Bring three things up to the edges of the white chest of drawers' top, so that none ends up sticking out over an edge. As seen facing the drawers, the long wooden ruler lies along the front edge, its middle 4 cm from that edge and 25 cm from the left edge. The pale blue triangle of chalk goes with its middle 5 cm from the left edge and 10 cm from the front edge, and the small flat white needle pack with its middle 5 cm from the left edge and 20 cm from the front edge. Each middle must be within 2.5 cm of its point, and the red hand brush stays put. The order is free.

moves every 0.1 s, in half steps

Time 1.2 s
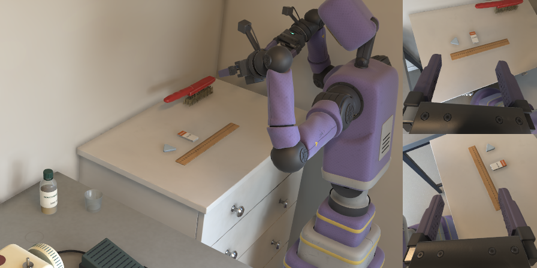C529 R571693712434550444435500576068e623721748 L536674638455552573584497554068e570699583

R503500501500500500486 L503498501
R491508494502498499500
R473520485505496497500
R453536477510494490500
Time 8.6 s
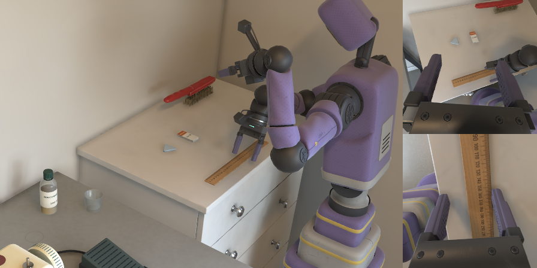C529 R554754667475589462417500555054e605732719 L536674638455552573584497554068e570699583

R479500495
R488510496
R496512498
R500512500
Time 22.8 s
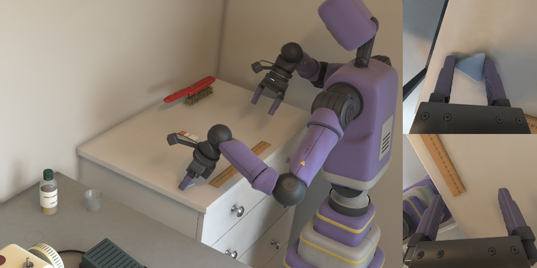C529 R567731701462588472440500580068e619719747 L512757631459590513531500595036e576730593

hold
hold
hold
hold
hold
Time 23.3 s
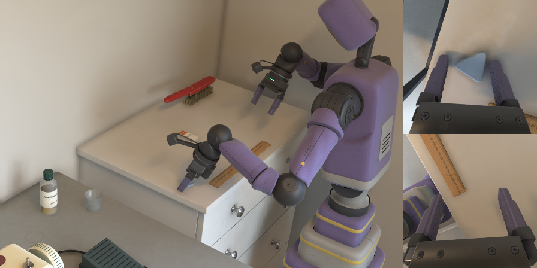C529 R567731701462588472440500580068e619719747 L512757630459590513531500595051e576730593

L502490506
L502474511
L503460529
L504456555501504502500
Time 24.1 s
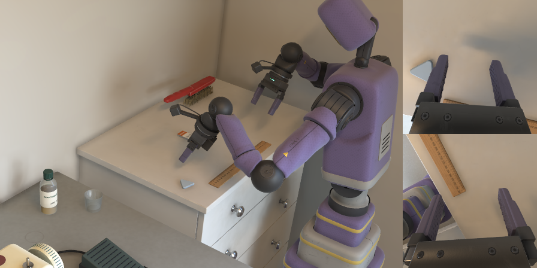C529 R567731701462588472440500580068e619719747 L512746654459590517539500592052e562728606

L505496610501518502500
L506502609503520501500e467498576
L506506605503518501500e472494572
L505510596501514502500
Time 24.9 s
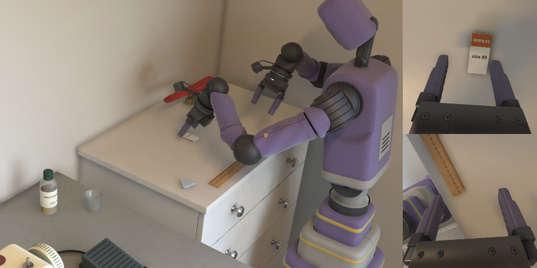C529 R567731701462588472440500580068e619719747 L513750693463589525556500583052e553727634

L505510528
hold
L503500501
L502498499
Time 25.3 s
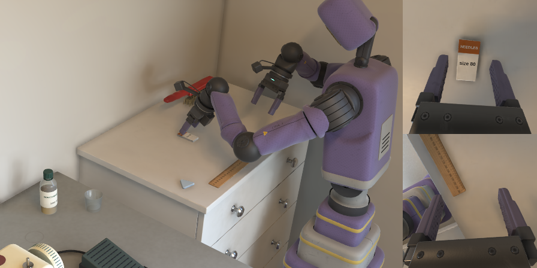C529 R567731701462588472440500580068e619719747 L513751697462589526556500583052e554728637

hold
hold
L502506499
L500514500
L502516499
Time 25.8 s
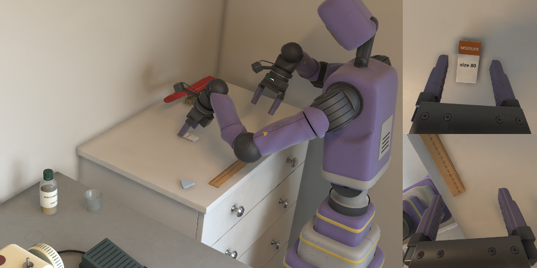C529 R567731701462588472440500580068e619719747 L513753697462589526557500583052e554728637

L502516499
L502512499
L502508499
L504506499
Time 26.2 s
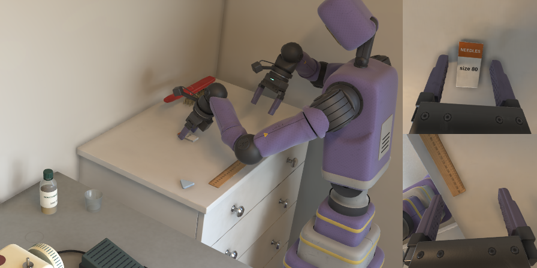C529 R567731701462588472440500580068e619719747 L512756697462589526556500583052e555729636

L504506499
hold
hold
L502498499500500500476
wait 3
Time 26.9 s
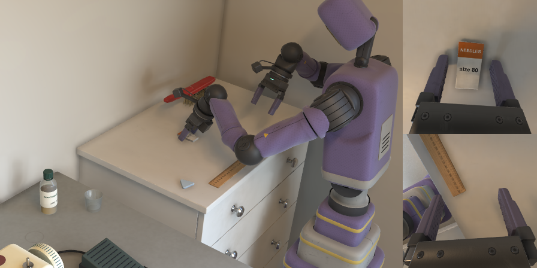C529 R567731701462588472440500580068e619719747 L513757697463589526557500582052e555729636

hold
hold
hold
hold
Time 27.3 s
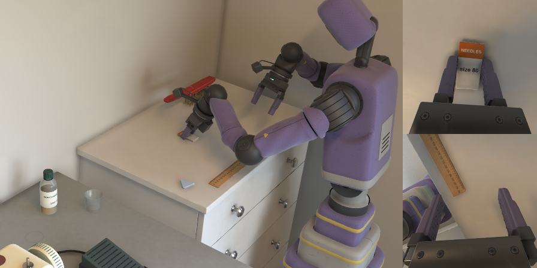C529 R567731701462588472440500580068e619719747 L512757697463589526557500583030e555729636

L502496499500500500496
L502490499
L504482499
L504476499
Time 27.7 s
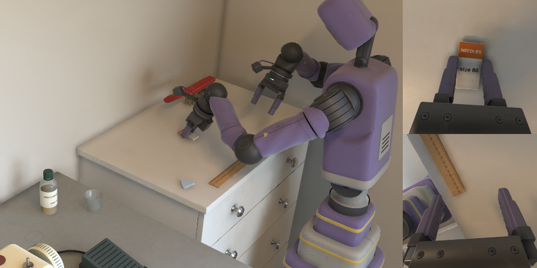C529 R567731701462588472440500580068e619719747 L513755697463589526557500583029e554729636

L502476499
L502478499
L502484499
hold
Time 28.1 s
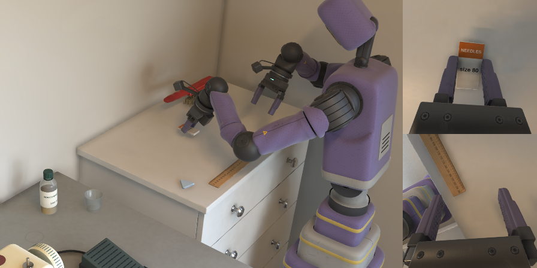C529 R567731701462588472440500580068e619719747 L513751697463589526556500583029e553727637

hold
hold
L493498476
L484496451
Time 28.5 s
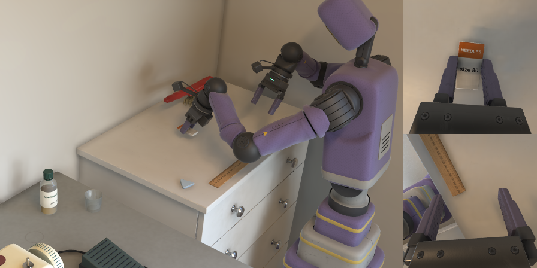C529 R567731701462588472440500580068e619719747 L511751694463589526557500582029e553727635

L475494430
L467492416
L464494408500498500500
L464494404e506490445
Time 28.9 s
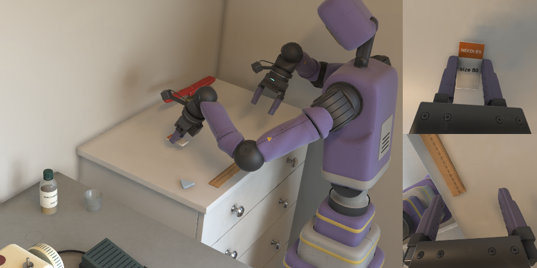C529 R567731701462588472440500580068e619719747 L503749675463589526556499583029e553725622

L464496404
L466500407
L469504415
L472510427498498501500
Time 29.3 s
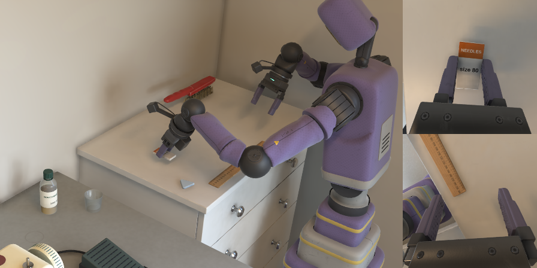C529 R567731701462588472440500580068e619719747 L495750655463589526556499583029e555722610

L478516440
L485520452
L493522471
L498520487
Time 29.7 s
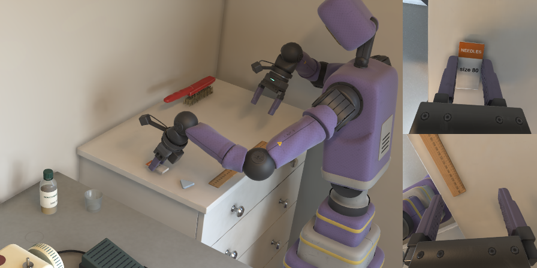C529 R567731701462588472440500580068e619719747 L491755647462589525555500583029e557721605

L501514494
L503508501
hold
hold
L504500499500500500516
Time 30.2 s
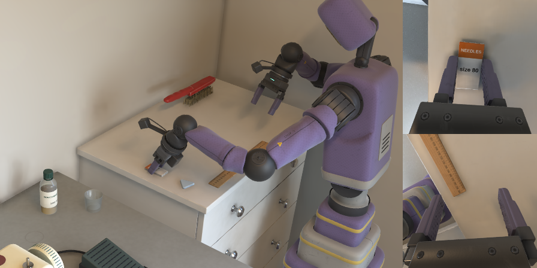C529 R567731701462588472440500580068e619719747 L491757646462589525555500583029e557721605

hold
hold
L504500502
L505498504
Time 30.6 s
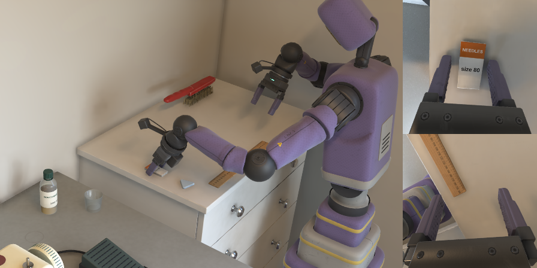C529 R567731701462588472440500580068e619719747 L491757646462589525555500583045e557721605

L505484504
L506468501
L506450498501496502500
L511436498501492502523
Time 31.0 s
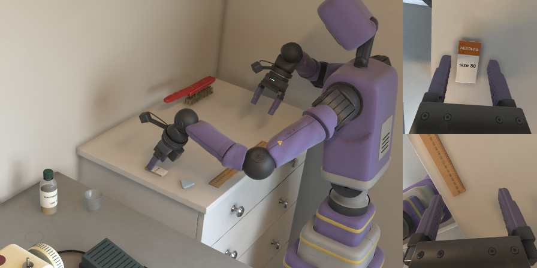C529 R567731701462588472440500580068e619719747 L491751646461589525554500584045e557719604

L518428498502488503500
L524428496502484503500
L528436495502484503500
L529448497502486503500
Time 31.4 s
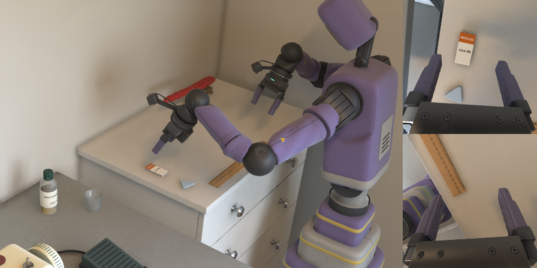C529 R567731701462588472440500580068e619719747 L496736645457588522545500589068e557714601

L529460497502490503500e501494494
L528472498501494502500e502498496
L518486498
L509494499
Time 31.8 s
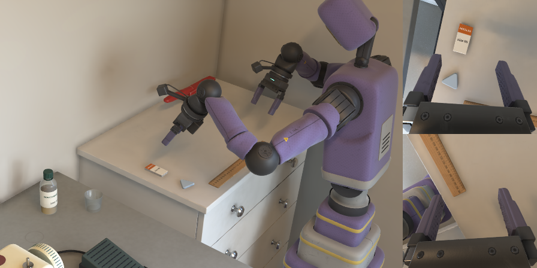C529 R567731701462588472440500580068e619719747 L500729645454587520540500592068e557713599

hold
hold
hold
hold
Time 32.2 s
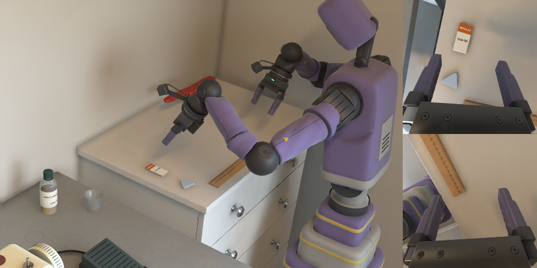C529 R567731701462588472440500580068e619719747 L501729645454587520540500591068e557713599

hold
hold
hold
hold
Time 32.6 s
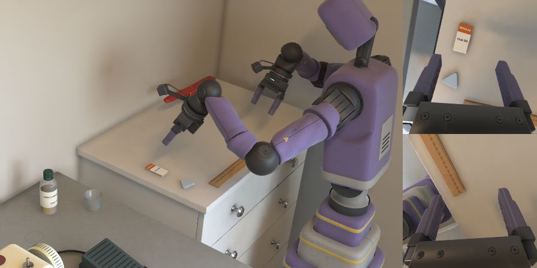C529 R567731701462588472440500580068e619719747 L501729645455587520540500591068e557713599

done
